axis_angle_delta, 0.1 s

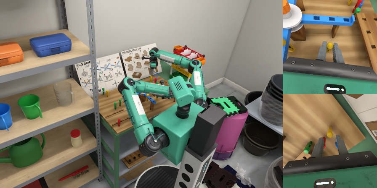R 680 -440 121, 0 0 -100, 74 -68 0, 34. L 444 -263 95, 71 -27 -65, -35 -94 0, 17. Base. Camera -418 921 1166, 53 -60 -60, -71 -70 7

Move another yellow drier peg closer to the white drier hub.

right position: 0.0 0.0 0.0
left position: 0.0 0.0 -0.2; rotation: -0.64 0.77 0.02 0.1; gripper: 0.0
base: 0.0 0.0 0.0
